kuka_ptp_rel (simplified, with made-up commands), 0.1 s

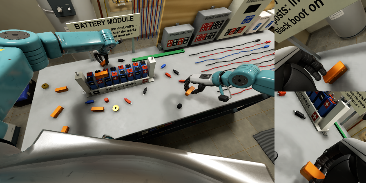R joints 82 63 -103 108 81 -33 -8, 450 -229 56, 0 0 -100, 60 80 0, 15, tips 15 30 124, 23 60 125, 5 60 125. L joints 84 28 -101 69 51 -85 114, 596 291 51, 0 0 -100, -43 -90 0, 34, tips 15 -23 124, 24 -72 126, 6 -71 125. Torso joints 358. Base. Camera 118 9 538, 51 7 -86, 14 -99 0

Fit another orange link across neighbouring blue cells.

R: PTP_REL {A1 -0.01, A2 -0.05, A3 0.01, A4 -0.09, A5 0.07, A6 -0.01, A7 -0.06}
R: GRIP(0.4)
L: PTP_REL {A1 -0.48, A2 -1.10, A3 0.19, A4 -3.47, A5 0.03, A6 1.53, A7 -1.75}
L: GRIP(33.7)
